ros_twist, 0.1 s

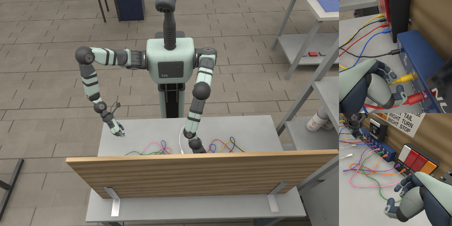R 404 -288 146, -11 41 -91, 97 26 0, 10, tips 14 24 91, 14 55 92, 5 37 62, -8 34 55. L 629 176 44, 63 -19 -76, 12 -93 34, 10, tips 14 -24 91, 14 -55 92, 6 -36 59, -8 -34 54. Base. Camera 1077 -1 1247, -59 -1 -81, 2 100 -3

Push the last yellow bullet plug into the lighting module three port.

right_twist: {linear: {x: 0.000, y: 0.000, z: 0.000}, angular: {x: 0.00, y: 0.00, z: 0.00}}
right_gripper: {position: 0.010}
right_thumb: {thumb_x: 0.000, thumb_y: 0.000, thumb_z: 0.000}
right_index: {index_x: 0.000, index_y: 0.000, index_z: 0.000}
right_middle: {middle_x: 0.000, middle_y: 0.000, middle_z: 0.000}
right_ring: {ring_x: 0.000, ring_y: 0.000, ring_z: 0.000}
left_twist: {linear: {x: -0.088, y: 0.003, z: 0.186}, angular: {x: 0.37, y: 0.16, z: 0.30}}
left_gripper: {position: 0.011}
left_thumb: {thumb_x: 0.000, thumb_y: 0.000, thumb_z: 0.000}
left_index: {index_x: 0.000, index_y: 0.000, index_z: 0.000}
left_middle: {middle_x: 0.000, middle_y: 0.000, middle_z: 0.000}
left_ring: {ring_x: 0.000, ring_y: 0.003, ring_z: -0.020}
cmd_vel: {linear: {x: 0.000, y: 0.000}, angular: {z: 0.00}}
